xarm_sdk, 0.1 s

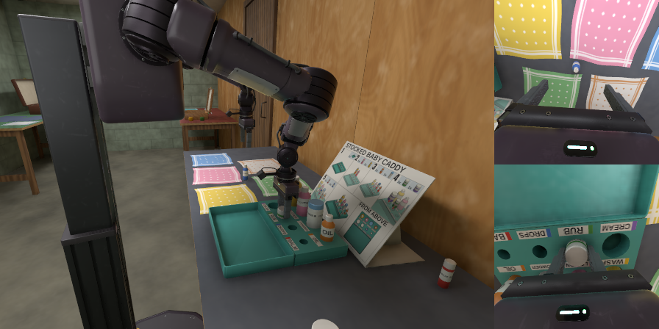R 465 -55 58, 0 -1 -100, 18 98 -1, 41. L 532 400 202, 0 0 -100, 19 98 0, 110. Base. Camera 2 -699 493, 42 85 -32, 90 -44 1
right.set_servo_cartesian([465.0, -55.0, 57.9, -179.7, -0.1, 169.7])
right.set_gripper_position(320)
left.set_servo_cartesian([531.7, 400.4, 201.9, -179.8, 0.0, 169.3])
left.set_gripper_position(850)
base.move(0.0, 0.0, 0.0)

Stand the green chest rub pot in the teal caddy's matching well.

right.set_servo_cartesian([465.1, -55.3, 57.3, -179.8, 0.1, 169.7])
right.set_gripper_position(451)
left.set_servo_cartesian([531.8, 400.3, 201.8, -179.8, 0.0, 169.3])
